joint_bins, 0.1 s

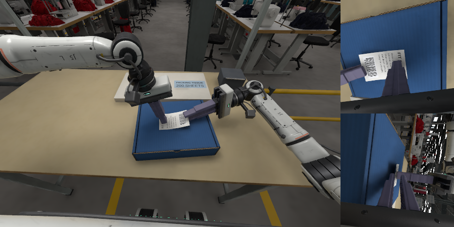R joints 44 31 -37 79 -58 88 -164, 443 -46 910, -32 92 -25, -3 26 97, 14. L joints 100 33 -96 107 -79 72 -100, 431 44 900, 3 -26 -97, -12 96 -26, 0. Torso joints 291. Base. Head 3 49. Camera 148 4 1258, 66 3 -75, 5 -100 0

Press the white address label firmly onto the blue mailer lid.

128 129 128 128 128 129 128 28 128 128 128 128 128 128 128 1 128 128 128 128 128 128
